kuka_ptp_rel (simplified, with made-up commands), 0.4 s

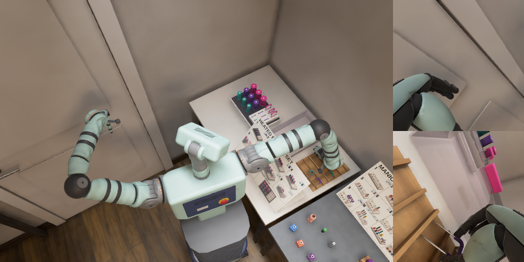R joints -8 108 -92 91 70 66 -23, 67 -678 35, 7 -33 -94, 99 15 2, 19, tips 13 18 105, 13 61 105, 5 38 54. L joints 5 135 12 112 131 -58 50, 440 330 414, 0 0 -100, -100 0 0, 81, tips 13 10 103, 18 -89 104, 3 -90 105. Torso joints 274. Base. Camera -431 72 1617, 49 -9 -87, -32 -95 -8

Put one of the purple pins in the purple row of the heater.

R: PTP_REL {A1 -0.54, A2 2.46, A3 -0.34, A4 4.86, A5 1.22, A6 1.18, A7 -3.42}
R: GRIP(3.4)
